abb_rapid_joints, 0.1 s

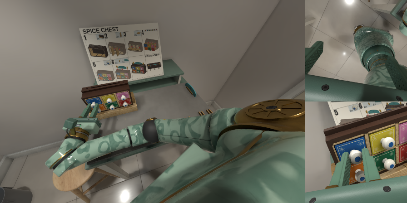R joints 53 -10 -75 77 10 -152 -34, 544 -8 947, 80 -61 -1, -61 -80 0, 21. L joints 143 71 -100 139 164 -124 112, 307 274 1086, 0 0 -100, 0 -100 0, 110. Torso joints 272. Base. Head -37 49. Camera 156 -47 1304, 53 -40 -75, -61 -80 0
T_ROB_R: MoveAbsJ [53.3,-10.2,-75.0,77.2,10.2,-152.2,-34.3], vmax, fine, tool0;
T_ROB_R: g_MoveTo 21.4;
T_ROB_L: MoveAbsJ [142.6,71.2,-100.5,138.5,164.5,-123.5,111.9], vmax, fine, tool0;
T_ROB_L: g_MoveTo 110.0;
Set_torso [271.6];
Set_base [0.0,0.0,0.0];
Set_head [-37.2,48.5];

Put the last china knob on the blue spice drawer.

T_ROB_R: MoveAbsJ [53.4,-9.9,-74.5,76.9,8.6,-150.2,-35.9], vmax, fine, tool0;
T_ROB_R: g_MoveTo 0.0;
Set_head [-37.1,48.5];
